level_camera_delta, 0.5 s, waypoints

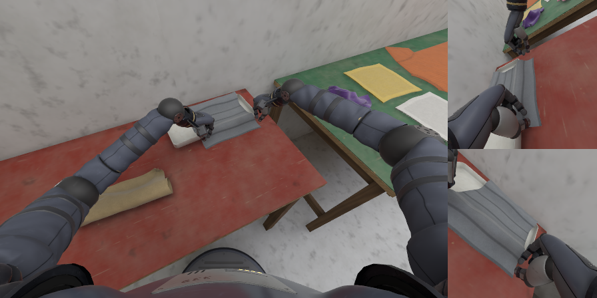R 148 545 557, 0 100 0, -51 0 86, 0, tips 15 37 124, 16 57 125, 6 44 74, -10 40 66, -21 39 60. L -69 545 450, 0 100 -1, -65 -1 -76, 0, tips 15 -36 124, 16 -57 125, 6 -43 74, -10 -40 66, -21 -39 60. Base. Head 0 54. Camera 1408, 0 81 58, 100 0 0

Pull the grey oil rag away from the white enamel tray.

R503534503500502500500t500500500i500500500m501500500r499500500l500500500 L504534500500500500500t500500500i500499500m500500500r500500500l500500500 B500500500 E499500
